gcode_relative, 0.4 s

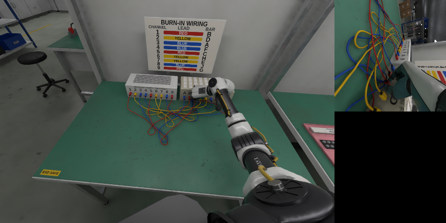R 601 -485 874, 53 -28 -80, 47 88 0, 0, tips 18 37 123, 16 59 124, 7 45 63, -10 43 56, -22 42 51. Base. Head -25 44. Camera 88 -40 1435, 62 -30 -73, -42 -91 2

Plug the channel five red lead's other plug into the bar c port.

G91 G1 X0.0 Y0.0 Z0.0 A0.0 B0.0 C0.0 S4.3
M100 (thumb) 1.0 -19.1 6.7
M100 (index) -3.1 20.4 7.6
